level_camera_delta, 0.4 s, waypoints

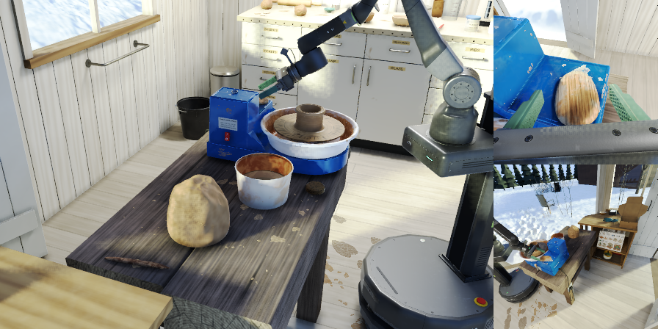R 65 608 1727, -85 53 1, 1 0 100, 90. Base. Camera 801, 1 47 88, 100 -1 0

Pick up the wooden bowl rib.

R478528500500500499500
